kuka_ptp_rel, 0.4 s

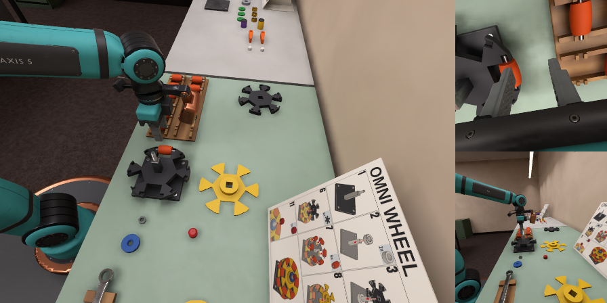R joints -27 -18 124 0 74 31, 416 180 86, 0 0 -100, 7 100 0, 42. Camera 590 -260 581, 3 60 -80, 100 2 5

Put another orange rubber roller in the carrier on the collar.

PTP_REL {A1 -7.93, A2 1.65, A3 0.12, A4 -0.31, A5 -1.75, A6 8.48}
